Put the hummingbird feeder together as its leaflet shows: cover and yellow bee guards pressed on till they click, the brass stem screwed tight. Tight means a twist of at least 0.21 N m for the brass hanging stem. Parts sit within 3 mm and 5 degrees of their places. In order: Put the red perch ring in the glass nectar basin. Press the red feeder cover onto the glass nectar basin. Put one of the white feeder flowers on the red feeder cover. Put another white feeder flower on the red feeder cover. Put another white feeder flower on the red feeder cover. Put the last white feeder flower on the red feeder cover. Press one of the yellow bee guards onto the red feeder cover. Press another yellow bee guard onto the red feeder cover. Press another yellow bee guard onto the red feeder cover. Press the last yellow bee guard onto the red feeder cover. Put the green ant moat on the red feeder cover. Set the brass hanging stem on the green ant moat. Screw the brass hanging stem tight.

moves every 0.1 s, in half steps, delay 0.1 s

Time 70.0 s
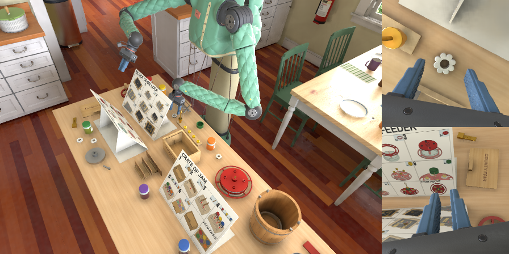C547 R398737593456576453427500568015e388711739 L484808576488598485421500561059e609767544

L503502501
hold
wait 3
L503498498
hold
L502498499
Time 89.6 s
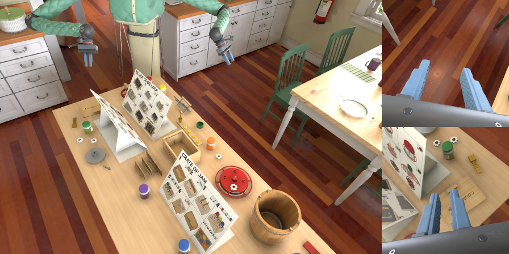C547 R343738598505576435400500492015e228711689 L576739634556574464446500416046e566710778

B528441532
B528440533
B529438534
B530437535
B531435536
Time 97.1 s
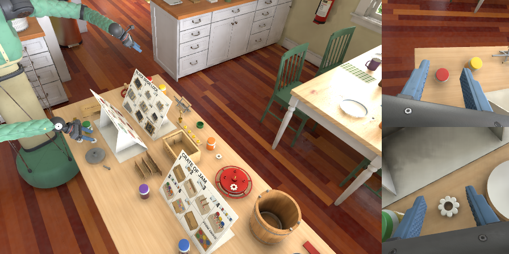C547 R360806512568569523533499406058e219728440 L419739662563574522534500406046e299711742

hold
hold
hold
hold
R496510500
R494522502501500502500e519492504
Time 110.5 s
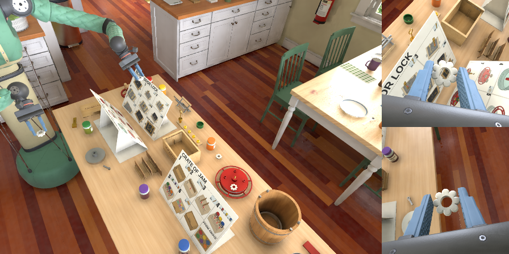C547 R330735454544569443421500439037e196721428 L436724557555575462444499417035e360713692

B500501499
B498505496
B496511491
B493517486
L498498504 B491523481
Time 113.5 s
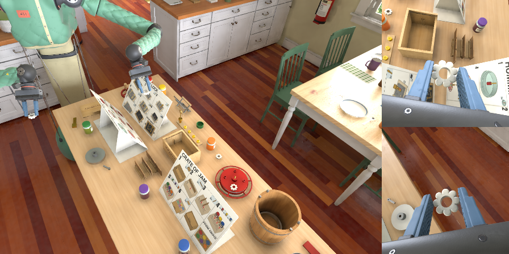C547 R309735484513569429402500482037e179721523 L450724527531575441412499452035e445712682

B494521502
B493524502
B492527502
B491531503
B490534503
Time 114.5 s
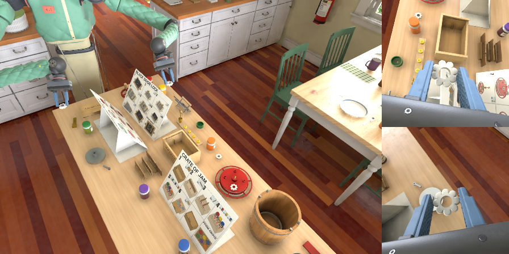C547 R343735506514569429402500480037e212721542 L484724551533575442413499450035e476713706

B486548504
B485550504
B485551504
B485552504
B485552504
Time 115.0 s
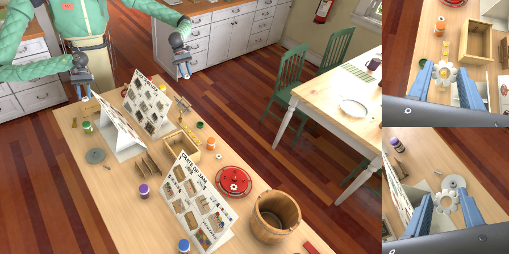C547 R369735522515569430402500479037e237721556 L509724570533575442414499449035e498713724

B484554504
B483555505
B484554505
B484554504
B484555504
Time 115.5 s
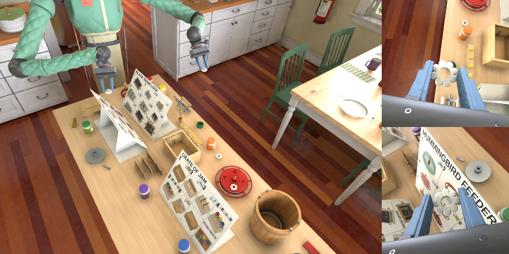C547 R397735541516569430403500477037e264721573 L536724591534575443415499448035e523713745

B484553504
B484554505
B485552504
B485551504
B485549504
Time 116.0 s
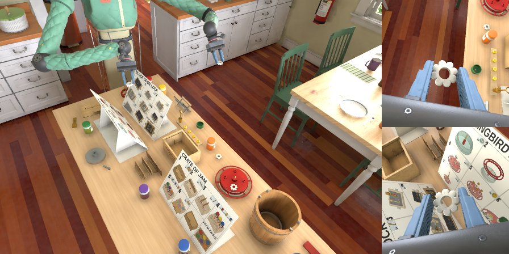C547 R423735559518569430403500476037e290721589 L561724611535575444416499446035e546713765

B486547504
B487545504
B488543503
B488540503
B489538503
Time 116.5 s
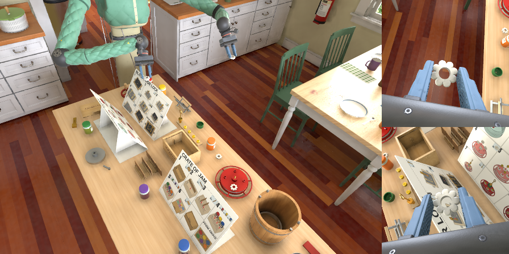C547 R446735575518569430403500474037e312721603 L583724629536575444416499445035e566713782

B490536503
B491532503
B491528502
B492525502
R494498499500500500500 B493523502
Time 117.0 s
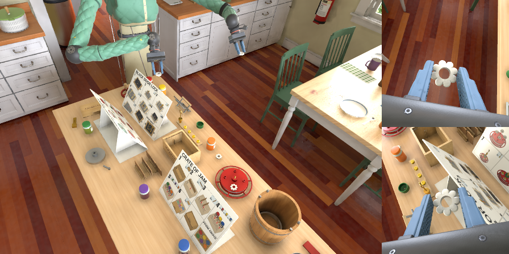C547 R461735586519569431404500473037e327721613 L598724642536575444417499444035e579713795

B495519501
R498498501 B496516501
B496512501
B497508501
B499504500
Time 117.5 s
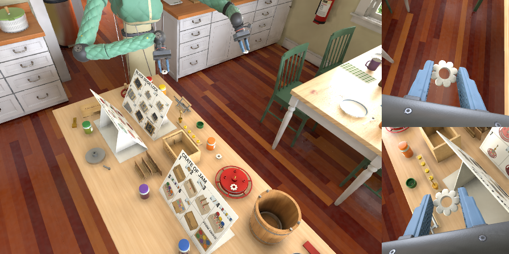C547 R469735592519569431404499473037e334721618 L605724648537575444417499444035e585713801

B500502499
B501505494
B501510487
B502516480
B503521473
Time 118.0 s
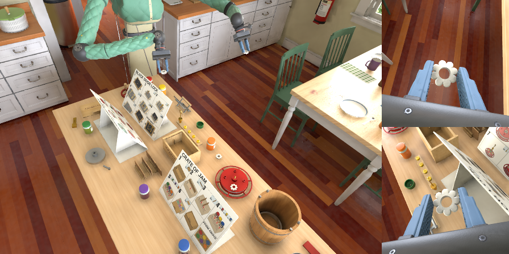C547 R466735590517569430403500476037e334721622 L604724641535575443415499447035e591713796

B504526465
B505532459
B505536454
B506539449
R494496502 B507544443
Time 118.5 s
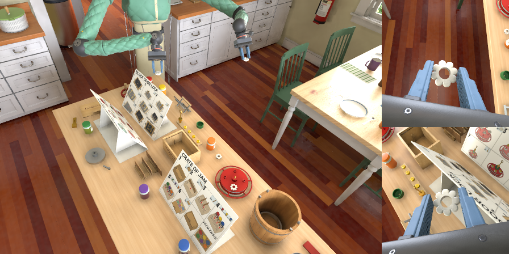C547 R454735586505569428400500492037e328721638 L599724615525575438408499461035e609713769

B508547439
B509549436
B509549436
B509552432
B509552432
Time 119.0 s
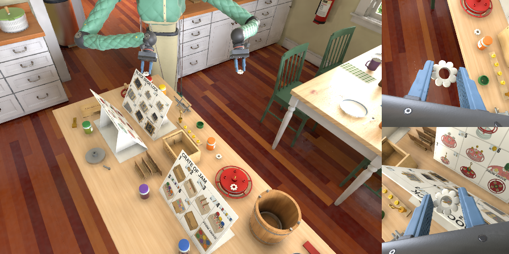C547 R434735584488569429401500516037e324721664 L582724576510575434401499484035e629713724

B509551435
B509551433
B508548437
B507547440
B507544444
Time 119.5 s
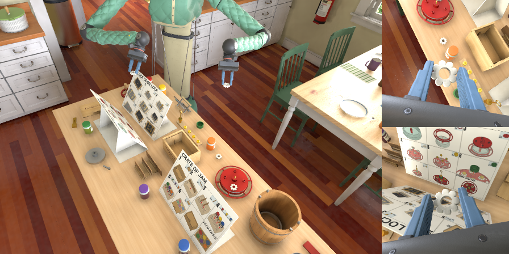C547 R415735586471569434408500539037e327721691 L556724544494575434400499509035e637713675

B507540448
B506537452
B505532458
B504527464
B503522471
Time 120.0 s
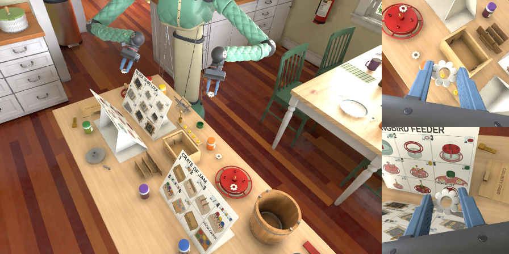C547 R402735590461569440416500554037e333721709 L534724524483575436403499525035e636713640

B502517479
B502511486
B501505492
B501503498
B503505501
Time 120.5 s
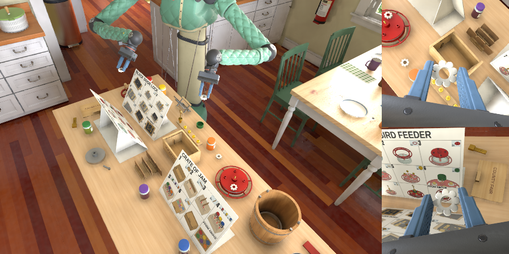C547 R398735592458569442419500558037e335721713 L527724520480575437405499530035e635713630

B506508501
B509513502
B512517502
B515521502
B518526503
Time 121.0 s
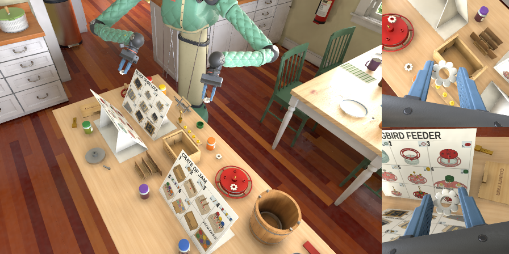C547 R403735582458569442418500558037e340721703 L533724511480575437404499529035e640713623

B521529503
B523532503
B525536504
B527539504
B530543504
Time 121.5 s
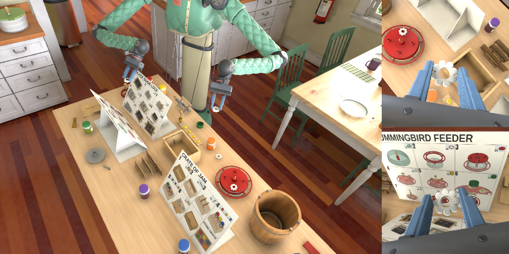C547 R415735561459569441418500557037e350721681 L545723492481575436404499528035e651713604

B531545505
B533547505
B533548505
B535550505
B535550505
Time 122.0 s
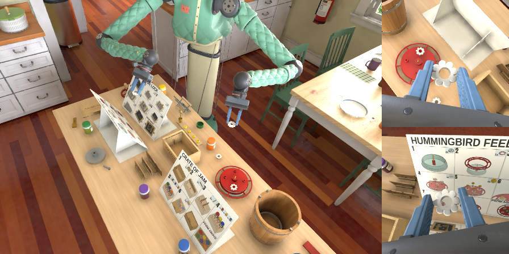C547 R433735532460569440417499555037e365721651 L564724464482575436404499526035e668713579

B536552505
B537552505
B537553506
B536553506
B536552505
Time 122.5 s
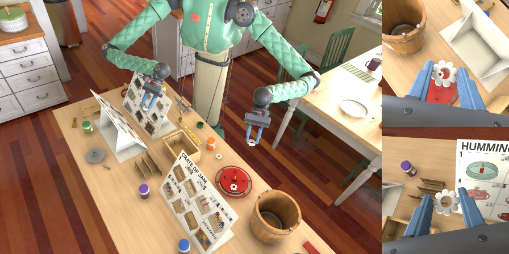C547 R452735499461570440416500554037e383721617 L585724435483575436403499524035e686713552

B535549505
B534549505
B532546504
B531545504
B530542505
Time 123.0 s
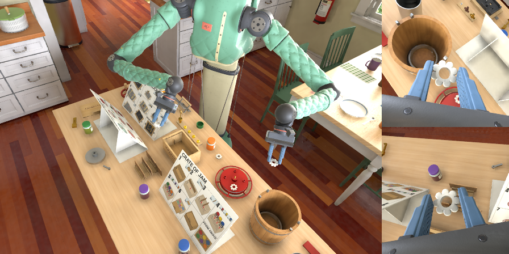C547 R470735471462569439415500552037e399721587 L604724409484575435403499523035e704713527

B527539504
B525537504
B523533503
B521529503
B518526503
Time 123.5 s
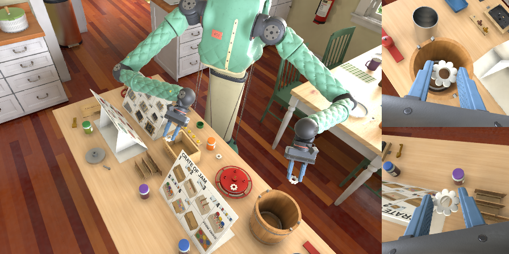C547 R484735449463569438414500551037e411721565 L619724389485575435402499521035e717713509

B515522502
B513518501
B510513501
B506509501
B503505501
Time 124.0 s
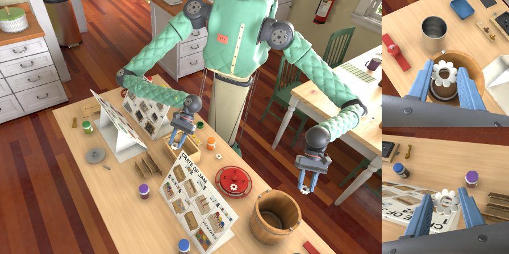C547 R491735440463569438414500551037e417721555 L626724380485575435402499521035e723713501

hold
hold
hold
hold
hold
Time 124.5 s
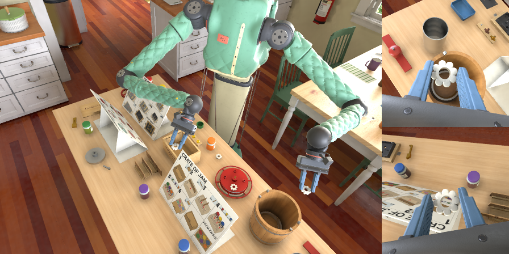C547 R491735440463569438414500551037e417721554 L626724380486575435402499521035e723713501

hold
hold
hold
R500496504
R516500506500496500500
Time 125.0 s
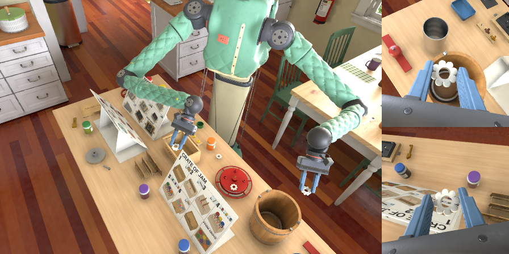C547 R491735439463569438414500550037e417721554 L626724380486575435402499521035e723713501

R538506507500492500500
R564512507500488500500
R581520507498482501500
R595528508496474500500
R600534507494470502500
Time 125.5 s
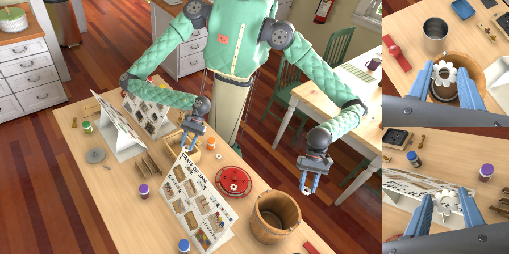C547 R509740440472568433407499537037e423725549 L626724380486575435402499521035e723713501

R600538507492470503500
R601542506491468501500
R600546504493466500500
R598550504494464499500
R596554502494462499500
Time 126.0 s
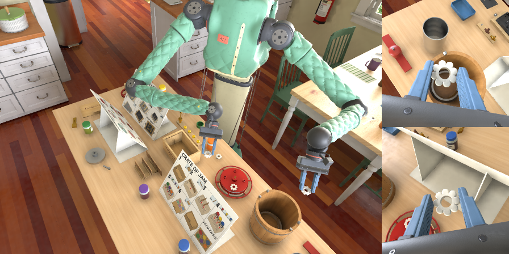C547 R536752441493564423400499509037e432730546 L626724380486575435402499521035e723713501

R596556502494462499500e533522488
R590558504496462498500e533520488
R592562503497462499500
R588566500500462500500
R584566501502462499500
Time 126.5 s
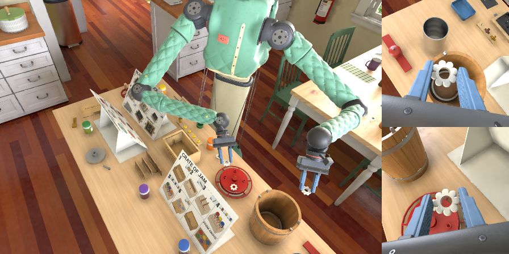C547 R562769440520562424403499474037e440735542 L626724380486575435402499521035e723713500

R577564501502464499500
R568560502503468501500
R559556503506472501500
R550552501507476503500
R544548502507478503500
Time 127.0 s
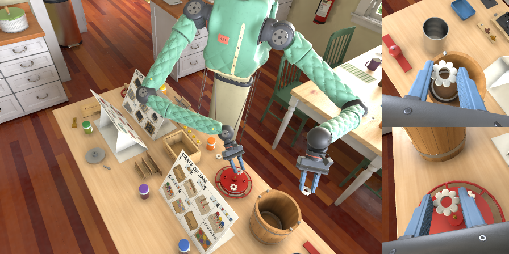C547 R581786440540564435415500448037e448733533 L626724380486575435402499521035e723713500

R534542502507482503500e532484465
R528536503505484504500e530486469
R523528502505488504500e528486470
R514520503505492504500
R508514502
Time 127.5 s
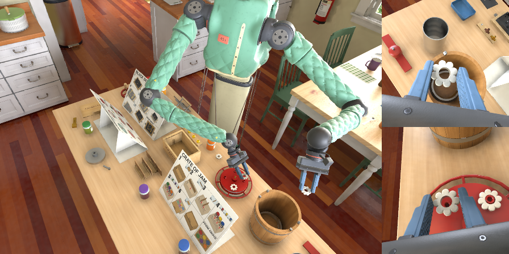C547 R588796440545569443422500437037e453730527 L626724380486575435402499521035e723713500

R504506502500498500500
R500502504500498500500
hold
hold
R499496503
hold
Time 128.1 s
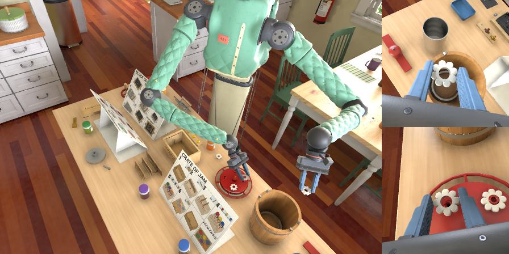C547 R588797440546569444423500437037e454730526 L626724380486575435402499521035e723713500

R501496502
hold
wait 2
R500498504
R502502503
R504506502
